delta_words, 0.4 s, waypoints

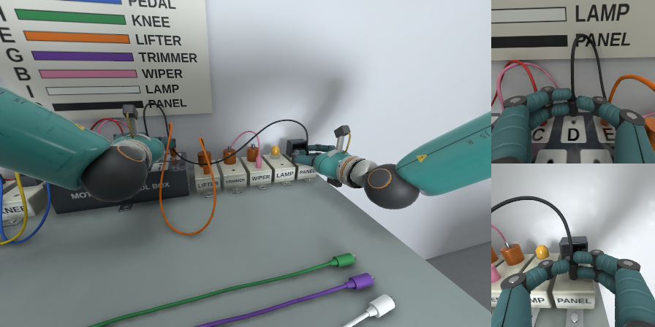R 158 195 494, -31 12 94, 95 2 31, 6, tips 0 -13 129, 12 8 131, -12 12 131. L -230 149 454, -26 12 96, 96 7 26, 6, tips 0 12 129, 12 -10 130, -12 -12 131. Base. Head -7 25. Camera 1063, 0 42 91, 100 0 0

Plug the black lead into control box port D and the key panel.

R down 3 tipaway 0 close 6t500517488i500485490m500484490 L down 4 away 2 tipright 1 close 6t500487492i500509495m500512493 B500500500 E501500
